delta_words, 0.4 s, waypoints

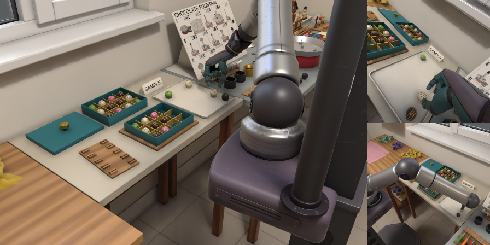R 129 611 1289, 0 99 -17, -95 5 31, 13, tips 15 27 124, 16 67 125, 6 43 74, -10 40 66, -21 40 59. Camera 1430, 1 52 85, 100 -2 0

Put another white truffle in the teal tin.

R down 27 open 1t500499500i499501500r500501500l500500500
